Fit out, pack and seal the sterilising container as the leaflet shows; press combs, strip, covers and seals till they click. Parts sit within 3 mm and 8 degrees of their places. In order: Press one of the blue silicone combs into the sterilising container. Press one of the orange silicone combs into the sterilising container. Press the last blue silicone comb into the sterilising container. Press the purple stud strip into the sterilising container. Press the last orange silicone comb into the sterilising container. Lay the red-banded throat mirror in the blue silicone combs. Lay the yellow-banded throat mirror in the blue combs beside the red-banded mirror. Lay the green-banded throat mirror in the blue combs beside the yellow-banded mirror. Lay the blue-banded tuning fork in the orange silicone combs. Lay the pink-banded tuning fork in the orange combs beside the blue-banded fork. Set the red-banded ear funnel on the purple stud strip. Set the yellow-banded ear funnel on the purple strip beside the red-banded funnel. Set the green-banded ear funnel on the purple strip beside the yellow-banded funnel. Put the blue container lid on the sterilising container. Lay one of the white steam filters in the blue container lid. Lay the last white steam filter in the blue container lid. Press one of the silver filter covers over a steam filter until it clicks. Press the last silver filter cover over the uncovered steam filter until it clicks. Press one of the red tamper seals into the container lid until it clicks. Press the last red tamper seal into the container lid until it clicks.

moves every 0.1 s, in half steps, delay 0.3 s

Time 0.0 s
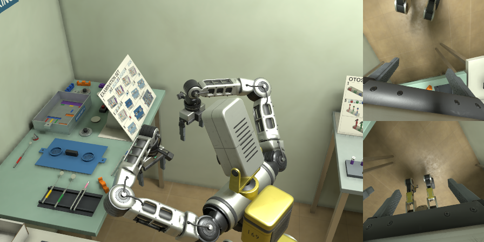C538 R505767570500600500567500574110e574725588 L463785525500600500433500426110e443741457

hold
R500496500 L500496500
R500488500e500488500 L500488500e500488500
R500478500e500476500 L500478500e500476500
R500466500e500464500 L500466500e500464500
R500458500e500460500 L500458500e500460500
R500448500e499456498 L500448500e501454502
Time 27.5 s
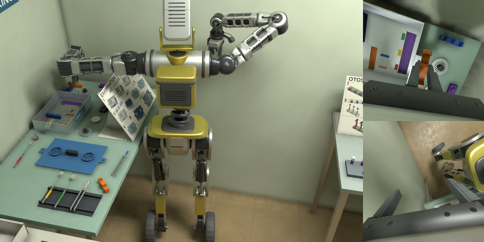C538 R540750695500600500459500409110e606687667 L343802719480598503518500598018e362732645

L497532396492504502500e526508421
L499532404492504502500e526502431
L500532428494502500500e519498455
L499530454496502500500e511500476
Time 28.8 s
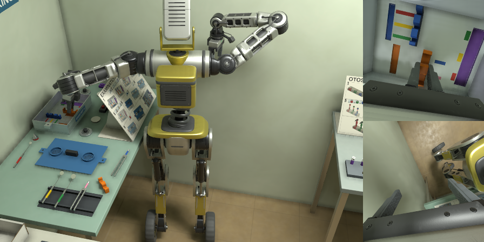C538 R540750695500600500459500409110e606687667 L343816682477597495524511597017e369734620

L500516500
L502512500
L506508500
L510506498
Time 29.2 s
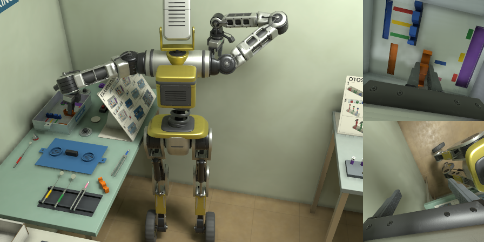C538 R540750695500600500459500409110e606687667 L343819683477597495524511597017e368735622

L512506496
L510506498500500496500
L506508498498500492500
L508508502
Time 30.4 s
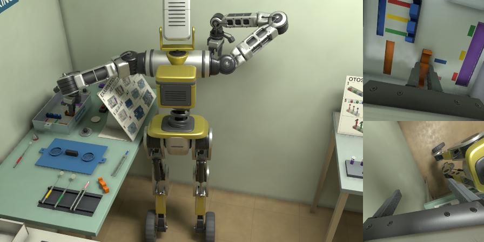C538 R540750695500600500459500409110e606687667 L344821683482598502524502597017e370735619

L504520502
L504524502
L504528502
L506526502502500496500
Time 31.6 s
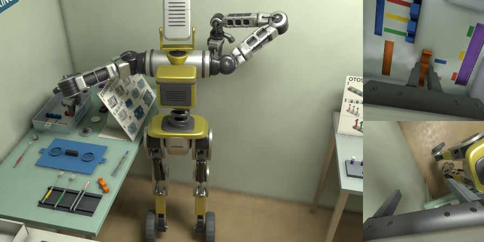C538 R540750695500600500459500409110e606687667 L344821683482598504524501597017e370736618

hold
L500496500
L500476500
L500454502500502500500
L498428512500510500500e506490488
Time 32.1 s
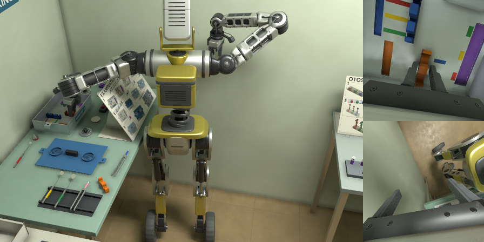C538 R540750695500600500459500409110e606687667 L344821683482598504524501597028e370736618

L493414528498520502500e500488496
L488422552498538502500e485486526
L482444577496556502510e474486549
L479472591496564504500e468492569
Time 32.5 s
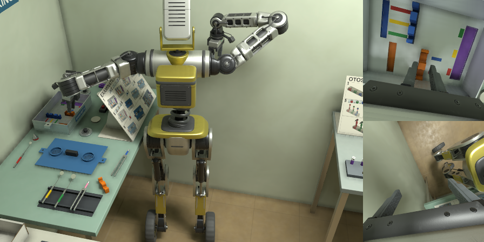C538 R540750695500600500459500409110e606687667 L344809685482598505529501596028e371733616

L477494595496566506500e470496575
L477510595496566508500
L477518595496566508500
L479522593496566510500
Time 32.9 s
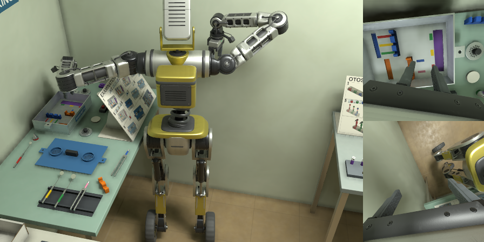C538 R540750695500600500459500409110e606687667 L340799701482598510564504577038e365731629

L477522593496568512500
L477520593496568512500
L479520593496566512500
L479520589496562512500
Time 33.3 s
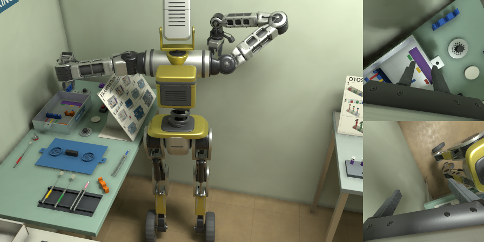C538 R540750695500600500459500409110e606687667 L335803721482597515592511538038e361729648

L480520581496558512500
L484516563498546510500
L489514542500530508500
L495508520500516506500
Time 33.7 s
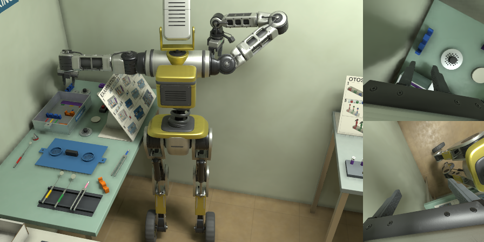C538 R540750695500600500459500409110e606687667 L330807740483596520598519492038e363728668

hold
hold
hold
hold
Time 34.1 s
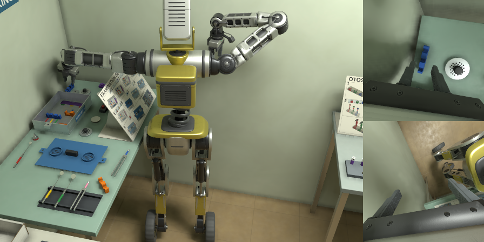C538 R540750695500600500459500409110e606687667 L329810748482596523593524472038e364729674

L496516502
L492534504
L490546508
L490548510
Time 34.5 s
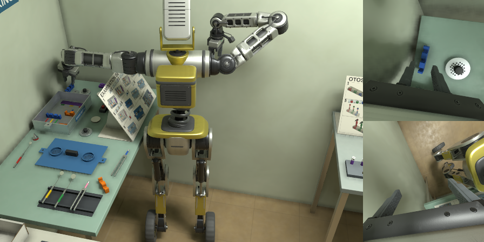C538 R540750695500600500459500409110e606687667 L328811748482595524593524473038e364729675

L492540510e515518538
L496528506e511512528
L498514504
hold
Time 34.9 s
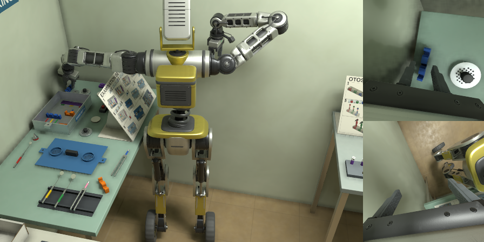C538 R540750695500600500459500409110e606687667 L326820750482596523593524473038e367733682

hold
L500498500500500500462
hold
L500500500
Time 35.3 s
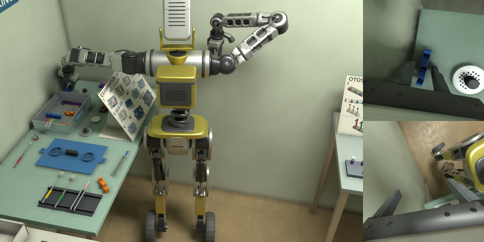C538 R540750695500600500459500409110e606687667 L326822750482596523593524473038e368734684

hold
hold
hold
L500482500
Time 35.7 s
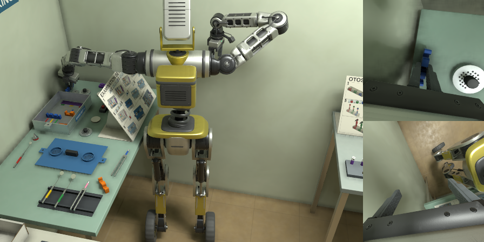C538 R540750695500600500459500409110e606687667 L326822750482595524593524473014e368734684

L502462494500498498500
L505440478502488498500
L509428456502478498500
L514432434504466498500
L519446415504458498500
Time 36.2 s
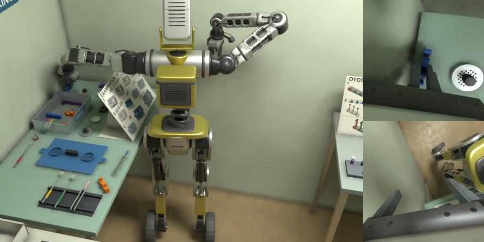C538 R540750695500600500459500409110e606687667 L326817750482596523594524474013e366730678

L519458403504452498500
L515468397506448496500
L509476392506444494500e509520394
L501482390504444494500e515520403
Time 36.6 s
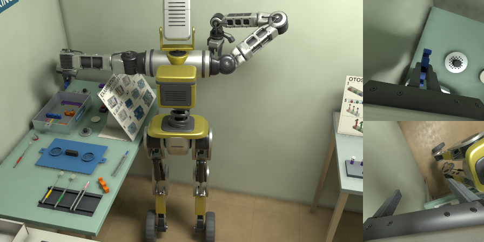C538 R540750695500600500459500409110e606687667 L330803735477595521597523500013e361729654

L491488390504444494500e521518409
L483492388504444494500
L475496389504442492500
L471500391502442492500e526508439
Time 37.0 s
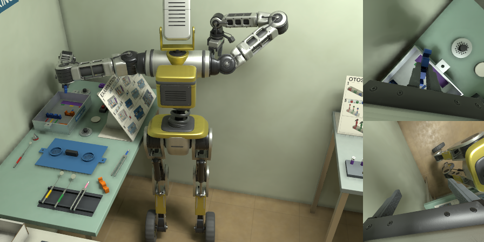C538 R540750695500600500459500409110e606687667 L331798712473595515590519539013e364733633

L465504395500444494500e524508449
L461508397500446494500e523506457
L459518399500448496500e521506463
L461532405500450496500e517510473
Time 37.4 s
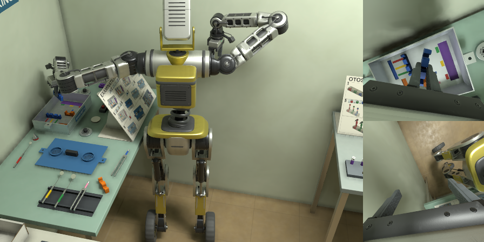C538 R540750695500600500459500409110e606687667 L326798689474596506567513573013e370735619

L468552421500458498500e512518486
L476564443500468500500
L485562464498482500500
L494550484500492500500
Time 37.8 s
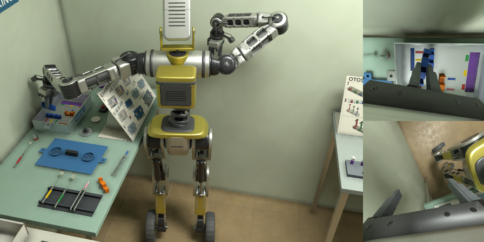C538 R540750695500600500459500409110e606687667 L317803668477597497536511593013e373737613

L498530496
L500514500
hold
hold
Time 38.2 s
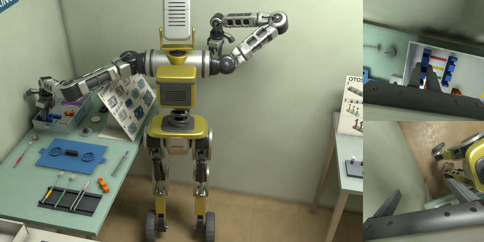C538 R540750695500600500459500409110e606687667 L314815662477597494524512596013e373740614

hold
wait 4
L502508500498500500500
L502514500
L502516500498500500500
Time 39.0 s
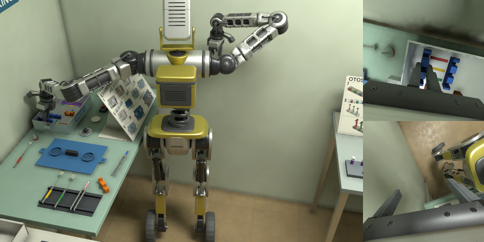C538 R540750695500600500459500409110e606687667 L314816662477597494524512596013e373740614

L500516500
L502512500
L506508500e504512498
L510504498e506510494
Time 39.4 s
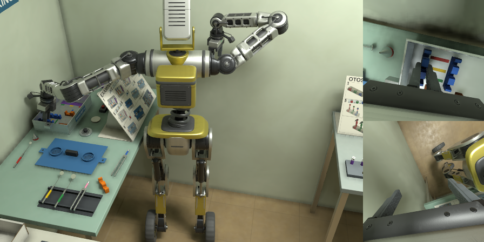C538 R540750695500600500459500409110e606687667 L315818662477597493524513596013e373740615

L512504498
L508504496500498496500
L506506498498498492500
L508506502
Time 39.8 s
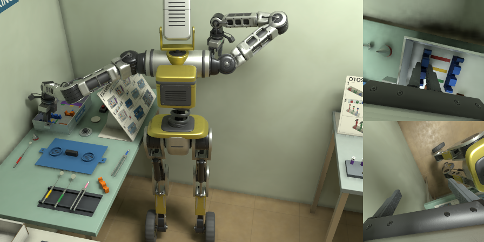C538 R540750695500600500459500409110e606687667 L316820662477597493524513596013e373742615

L508506504500500496500
L508506506504500496500
L506506504510498494500
L504506502516498494500
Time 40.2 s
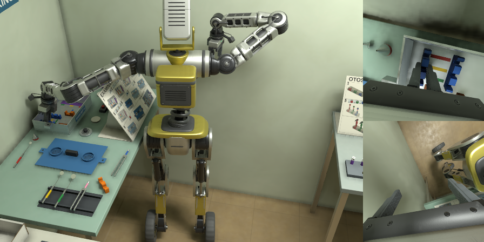C538 R540750695500600500459500409110e606687667 L316820662479597492524513596013e373742616

L504502500520500493500
L504506502514500496500
L504510502506500496500
L504514502
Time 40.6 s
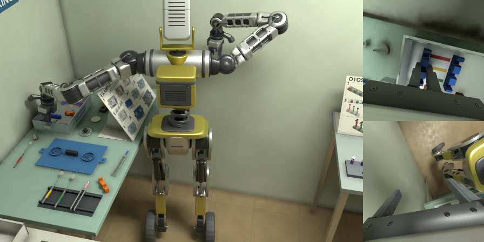C538 R540750695500600500459500409110e606687667 L316821662481598499524506597013e375743613

L504518502
L504520502
L504524502
hold
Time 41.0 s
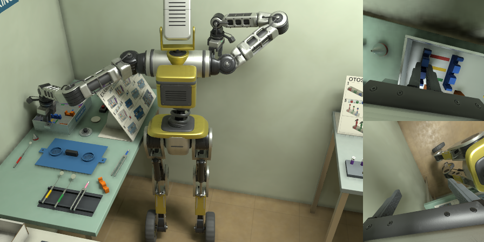C538 R540750695500600500459500409110e606687667 L316821662482598503524501597013e375744613

hold
hold
L504512502500500498500
L502502500500500500500
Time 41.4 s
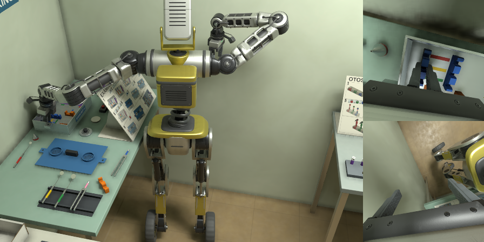C538 R540750695500600500459500409110e606687667 L316821662482598503524501597013e375744613

L502500500
L502500502500500500511
hold
hold
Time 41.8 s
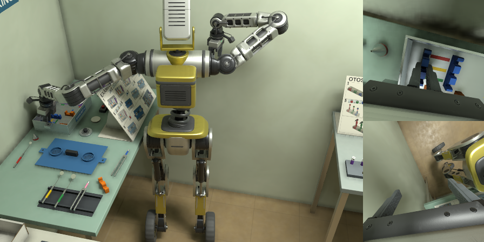C538 R540750695500600500459500409110e606687667 L316821662482598503524501597013e375743612

hold
L500496498
L500478500e502494494
L502454504500502500500e504488490
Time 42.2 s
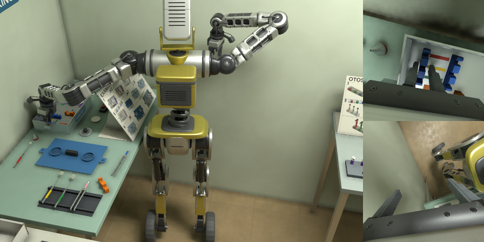C538 R540750695500600500459500409110e606687667 L316821662482598503524501597024e375743613

L512430516500508498500e502478490
L525420531500516498518e500474492
L542432555500528498500e496476498
L556454574500538496500e490482508
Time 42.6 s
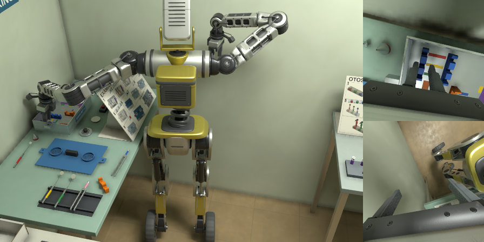C538 R540750695500600500459500409110e606687667 L317812663482598504526501596024e376741611

L567478584502542496500e485492520
L569496588502544496500e483500527
L569506590504544496500e479500535
L569510590504546496500e477502541
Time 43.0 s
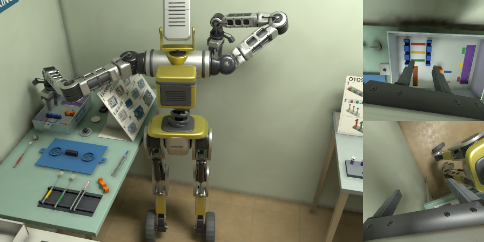C538 R540750695500600500459500409110e606687667 L328801677486599508549500587042e374737612

L571510590504546498500e477500543
L571510590506544498500e477500547
L569510590506544500500e476498557
L569510588508544500500e478498559
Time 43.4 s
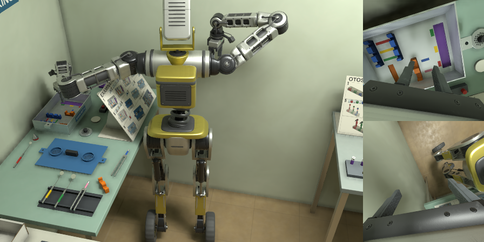C538 R540750695500600500459500409110e606687667 L343803696491599514575497566042e369737621

L571508588508546500500
L571508588508546502500
L569510590508544502500
L569510588510544504500
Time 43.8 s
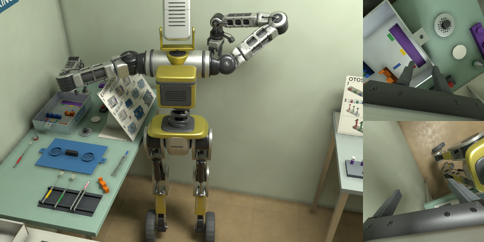C538 R540750695500600500459500409110e606687667 L358805715497598521592494538042e364736633

L569508588510544504500
L569508588510542504500
L565508584510540504500
L560508576510538506500
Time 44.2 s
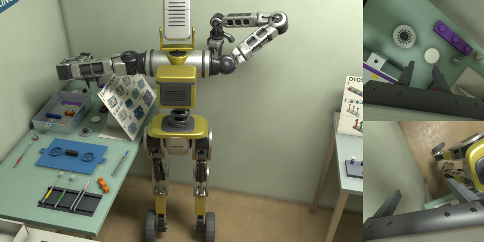C538 R540750695500600500459500409110e606687667 L373807734503596527600496505042e361731651

L548510559510530504500
L531508541508520502500
L515506520
hold
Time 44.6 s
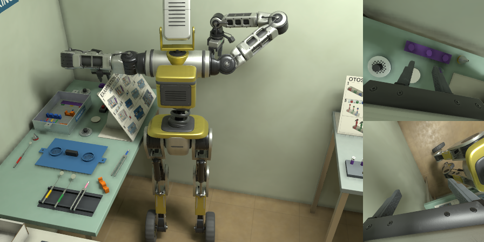C538 R540750695500600500459500409110e606687667 L385809750508594532598499478042e363727669

L500500498500500500500
hold
L500502500
L500516506
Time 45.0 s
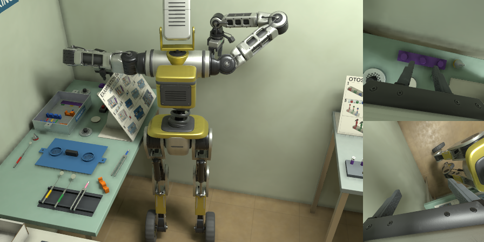C538 R540750695500600500459500409110e606687667 L387810752509594533597500475042e364727672

L502530510
L502542514500498500500
L502546516
L502538514
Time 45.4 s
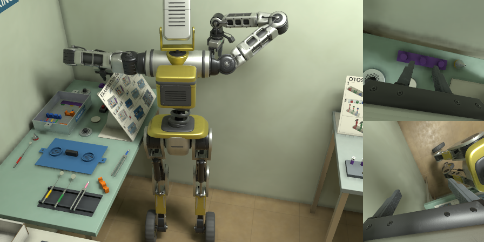C538 R540750695500600500459500409110e606687667 L387813753509594533597500474042e364727674

L502526510
L502512504
L500504500
hold
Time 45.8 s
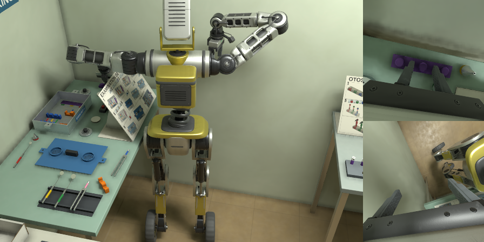C538 R540750695500600500459500409110e606687667 L388821756508594533597500475042e366729681

L500500500500500500460
L500500500500500500460
L500500500500500500460
L500500500500500500480
hold
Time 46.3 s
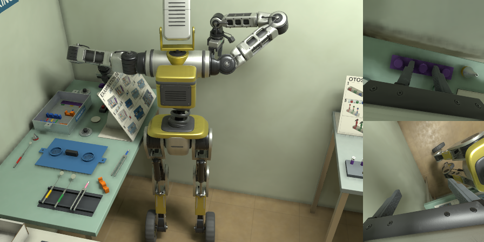C538 R540750695500600500459500409110e606687667 L388821756508594533597500475020e367729681

hold
L498482498
L494462492
L477444479498500500500
L459438461
L442442446498500500500
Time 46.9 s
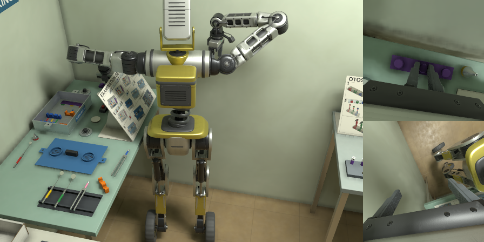C538 R540750695500600500459500409110e606687667 L388819756508594533597500475020e366728678

L434450438498500500500
L428456432496500500500
L428458430
L426458430496500500500
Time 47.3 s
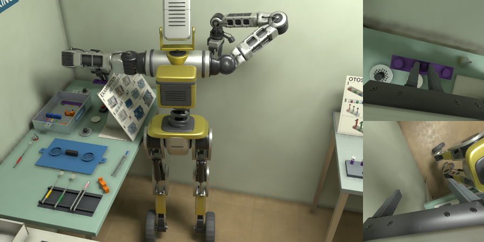C538 R540750695500600500459500409110e606687667 L378807747508594532597500475020e362729661

L426462430
L424470428496500500500
L424484428
L426512432496500500500e511516458
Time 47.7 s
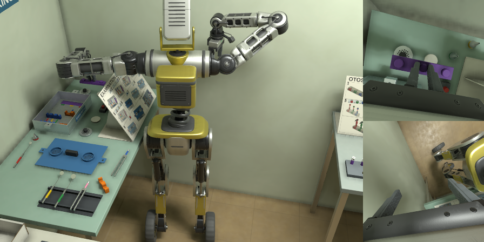C538 R540750695500600500459500409110e606687667 L363798732508595530597499475020e362731643

L434540438
L453564455
L469578471
L484572486498500502500
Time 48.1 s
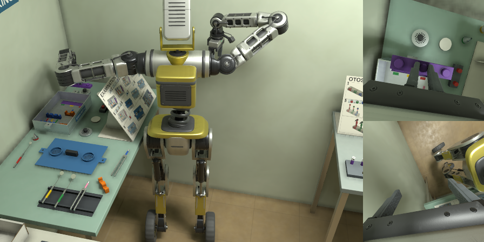C538 R540750695500600500459500409110e606687667 L347797717509596528597498475020e364734633

L492554494
L498530498
L500514500e500510504
Le500508502
